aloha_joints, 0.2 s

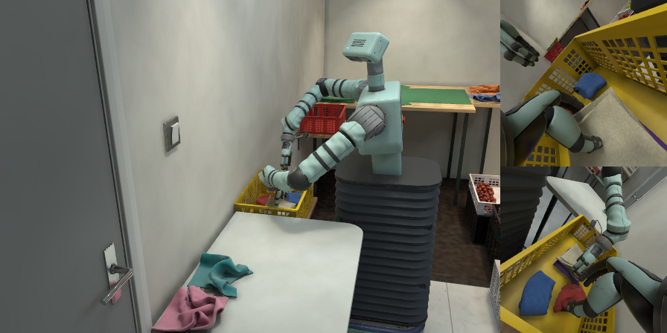R joints 79 60 -92 108 103 -41 -14, 428 -117 185, -1 -10 -99, 11 99 -10, 38, tips 13 14 105, 18 64 105, 3 64 105. L joints 50 31 -65 80 97 -53 -36, 438 22 60, 0 -4 -100, 0 100 -4, 45, tips 13 -11 105, 18 -68 105, 3 -68 105. Torso joints 243. Base. Camera -29 1929 997, 28 -89 -36, -96 -29 -3
[0.866, 0.547, -1.132, 1.389, 1.697, -0.925, -0.629, 0.56, 0.013, -0.011, 0.105, 0.018, -0.068, 0.105, 0.003, -0.068, 0.105, 1.378, 1.041, -1.610, 1.893, 1.803, -0.716, -0.248, 0.47, 0.013, 0.014, 0.105, 0.018, 0.064, 0.105, 0.003, 0.064, 0.105, 0.243, 0.000, 0.000, 0.000]

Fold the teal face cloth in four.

[0.867, 0.545, -1.134, 1.392, 1.692, -0.923, -0.623, 0.55, 0.013, -0.011, 0.105, 0.017, -0.069, 0.105, 0.004, -0.068, 0.105, 1.378, 1.041, -1.610, 1.893, 1.803, -0.716, -0.248, 0.47, 0.013, 0.014, 0.105, 0.018, 0.064, 0.105, 0.003, 0.065, 0.105, 0.243, 0.000, 0.000, 0.000]
